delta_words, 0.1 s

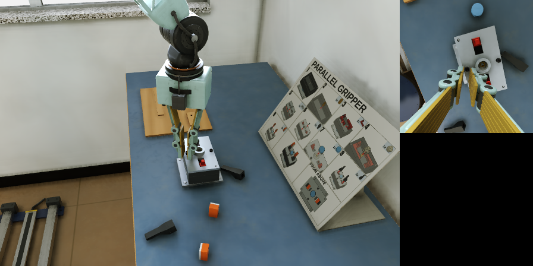R -33 612 734, 0 100 1, 98 0 -22, 13. Camera 710, 1 60 80, 100 -1 0

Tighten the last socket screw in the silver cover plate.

R right 4 ccw 19 close 13
